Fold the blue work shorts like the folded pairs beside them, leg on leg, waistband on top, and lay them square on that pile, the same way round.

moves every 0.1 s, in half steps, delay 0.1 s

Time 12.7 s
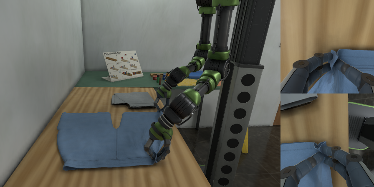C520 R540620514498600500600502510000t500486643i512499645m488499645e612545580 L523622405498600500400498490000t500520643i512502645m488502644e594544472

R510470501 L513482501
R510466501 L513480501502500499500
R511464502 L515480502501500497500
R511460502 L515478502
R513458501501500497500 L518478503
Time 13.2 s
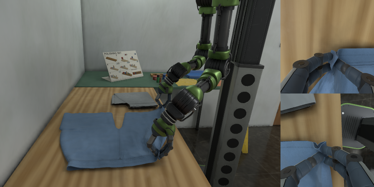C520 R541612514500600500600500510000t500486643i512499645m488499645e614544582 L526618405500600500400500491000t500519643i512502645m488502644e596544474

R514456503 L521476503501500497500
R515452502500500496500 L525476503501500494500
R515450502500500496500 L528474503501500494500
R517446501500500496500 L531474504501500494500
R518444503501500494500 L532472506500500493500
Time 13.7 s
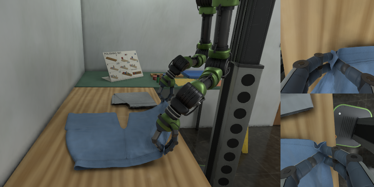C520 R545601514502600500600498510000t500486643i512499645m488499645e615544583 L532613406503600500400503491000t500519643i512502645m488502644e597543477

R520442502 L534472505500500493500
R517444501501500494500 L534470505500500493500
R515444502501500494500 L533470503502500492500
R513444501501500494500 L531470504502498492500
R513446501501500494500 L529472505502498492500t500481492
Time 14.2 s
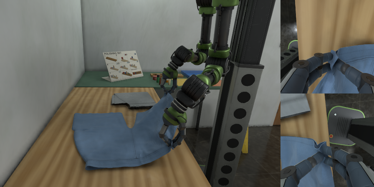C520 R548589515506600501599494510000t500486643i512499645m488499645e614544583 L539606407509600501401509490000t500519643i512502645m488502644e598542481

R513450501 L527472505500500493500
R511452502500500496500 L525472503500500493500
R510454501500500496500 L525470503500500493500
R508454502 L524472504500500493500
R508458502501500497500 L521474503501500494500
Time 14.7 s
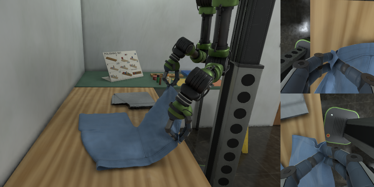C520 R550578515509600501599491510000t500486643i512499645m488499645e613544582 L545600408515599501402515490000t500519643i512502645m488502644e598542483

R507460500502500496500 L520476502501500494500
R507464500 L520476502501500494500
R506466501501500497500 L518476503501500494500
R506468501501500497500 L515478502501500494500
R506470501501500497500 L515480502500500496500
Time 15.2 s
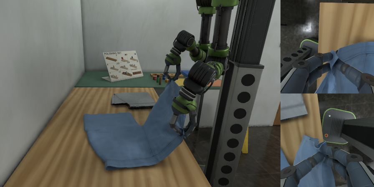C520 R552570515512599501599488510000t500486643i512499645m488499645e611545579 L549595409519598502402519490000t500519643i512502645m488502644e598541484

R506472501501500497500 L514480500500500496500
R506472501 L514480503500500496500
R504474502501500497500 L513480501501500494500
R503476501 L513482501
R503484501
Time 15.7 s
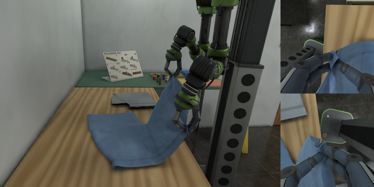C520 R552564515513599502599486510000t500486643i512499645m488499645e609545577 L552590409522597502403522491000t500519643i512502645m488502644e598541484

hold
hold
hold
hold
hold
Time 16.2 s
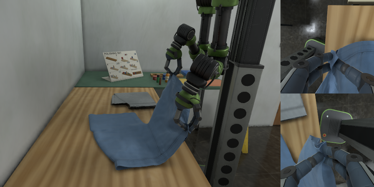C520 R552563515514599502599486510000t500486643i512499645m488499645e609545576 L552590409522597502403522491000t500519643i512502645m488502644e598541484

L503498501
hold
hold
hold
hold
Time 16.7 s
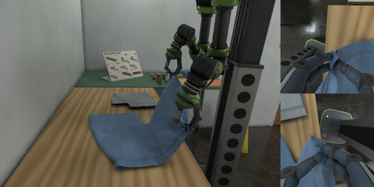C520 R552563515514599502599486510000t500486643i512499645m488499645e609545576 L552590409522597502403522491000t500519643i512502645m488502644e598541484

hold
hold
hold
hold
hold
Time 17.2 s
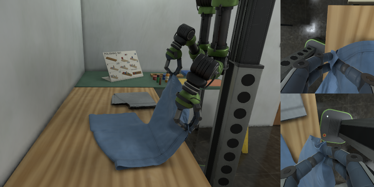C520 R552563515514599502599486510000t500486643i512499645m488499645e609545576 L552590409522597502403522491000t500519643i512502645m488502644e598541484

hold
hold
hold
hold
hold
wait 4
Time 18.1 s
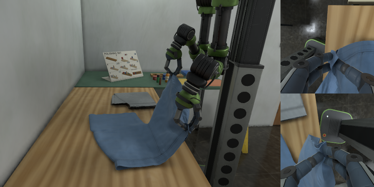C520 R552563515514599502599486510000t500486643i512499645m488499645e609545576 L552590409522597502403522491000t500519643i512502645m488502644e598541484

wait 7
R493496500499500498500 L497496499499500498500
R484494501500500496500 L492496498501500497500
R477492498500500496500 L487494499500500496500
R475492497501500494500 L487496499501500494500
R472494497501500494500 L486496497
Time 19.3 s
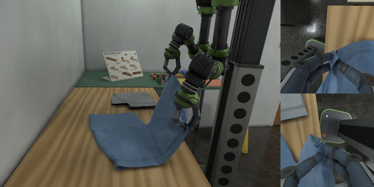C520 R550562515516599502598484510000t500486643i512499645m488499645e606546572 L550589409524597502404524491000t500519643i512502645m488502644e598542482

R470494498501500494500 L485496498500500496500
R466496498500500493500 L482496497500500496500
R463496497500500493500 L480496498500500493500
R457496496500500493500 L477496498500500493500m500515492
R454498494502500492500 L475498497500500493500
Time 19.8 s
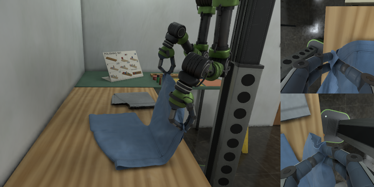C520 R542561514522598502597478510000t500486643i512499645m488499645e600546565 L546589408529596503405529491000t500519643i512502645m488502644e597543477

R446500494501500490500 L472500497502500492500
R442504494501500487500 L469500496502500492500t500481492i500515492
R434508492501500487500 L465502496502500492500
R428512491500500486500 L463502497501500490500
R425516490500500486500 L460504497501500490500
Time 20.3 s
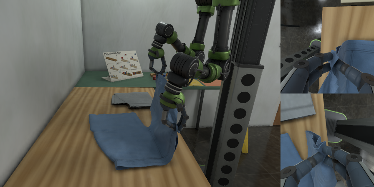C520 R528562512531595503595469509000t500486643i512499645m488499645e587544557 L539589407535593503407536491000t500519643i512503645m488502645e593545468

R424518491500500486500 L457506496501500490500
R424518491501500487500 L456506494501500490500
R424518489501500490500 L458506493501500490500
R427518489502500492500 L459506495501500490500t500481492
R430520490500500493500 L460508497502500492500
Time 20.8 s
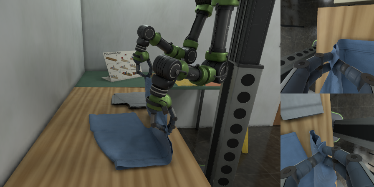C520 R511567509542591504590458509000t500486643i512499645m488499645e571539549 L529591406543590504410544492000t500519643i512503645m488502645e585546460

R431520492500500493500 L460510497500500493500
R433520491 L462510496500500493500t500481492
R437520490500500496500 L462510493500500493500
R440520491500500496500 L464512495500500493500m500515491
R445520492 L466512495500500493500
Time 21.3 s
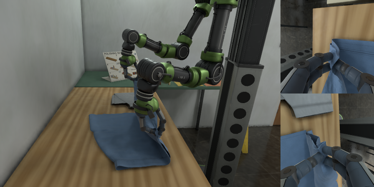C520 R495572507547588505588453509000t500486643i512499645m488499645e558531545 L520593404550587505414550492000t500518643i512503645m488502645e576545453

R447520491501500497500 L469512496500500493500i500515491
R452518492 L471510495501498494500
R455518493 L473510495501500494500
R459516495500500500500 L473510495500500496500
R461516494 L476510496500500496500
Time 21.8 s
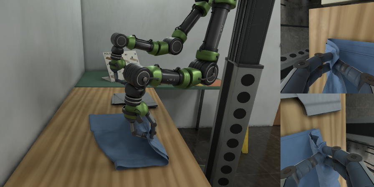C520 R483577505549587506586450509000t500486643i512499645m488499645e548524541 L513596403555584506417555492000t500518643i512503645m488502645e569544449

R464516495 L479508497500500496500
R468514494 L481508496
R479508497 L487506499501500497500
hold
R501500502500502500500
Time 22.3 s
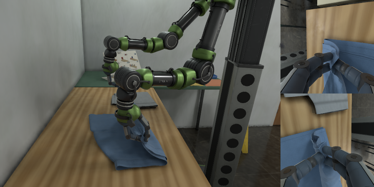C520 R475580503550587506586450509000t500486643i512499645m488499645e542517539 L508599402557582506419558492000t500518643i512503645m488502645e564543446

R504498502
hold
hold
R501498502
hold
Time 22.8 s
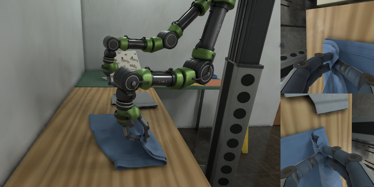C520 R476580503550587505586450508000t500486643i512499645m488499645e541517539 L508599402557582506419558492000t500518643i512503645m488502645e564543446

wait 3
L503496501
hold
R501496502e496508500 Le496510498
Re496518500 Le496520498
Re497526499 Le496528498
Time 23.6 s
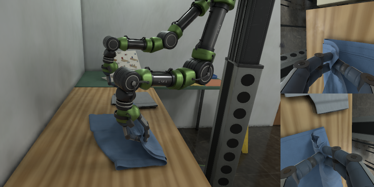C520 R475580503550587505586450508000t500486643i512499645m488499645e541519539 L508599402557582506419558492000t500518643i512503645m488502645e564545446

R504496502e497530499 Le496532498
Re497534499 L501496502e495536496
Re494538499 Le493540497
Re494540499 Le492544495
Re492540498 Le492546495
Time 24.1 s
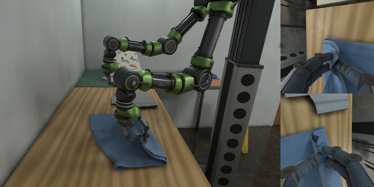C520 R475580503550587505586450508000t500486643i512499645m488499645e541528539 L508599402557582506418557492000t500518643i512503645m488502645e563553446

Re492540498 Le491546494
Re491538496 Le490546495
Re491538496 Le489546493
Re489538498 Le487546491
Re488536496 Le487544491
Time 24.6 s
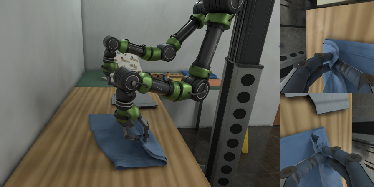C520 R475580503549587505586450508000t500486643i512499645m488499645e540538538 L508599402557582506418557492000t500518643i512503645m488502645e562564445

Re489532498 Le487540491
Re491526496 Le489534493
Re491522496 L504500502e490528495
R504500502e492516498 Le491522494
Re493510497
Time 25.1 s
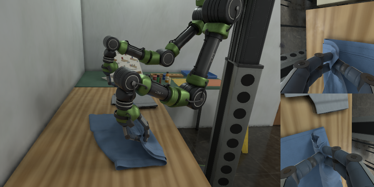C520 R475580503550587505586450508000t500486643i512499645m488499645e539544538 L508599402557582506419557492000t500518643i512503645m488502645e560571444

hold
hold
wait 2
R500500504 L499498503 B500500501
R501500509 L497498507500502500500 B500500503
R501498513499502498500 L492498510 B500500505
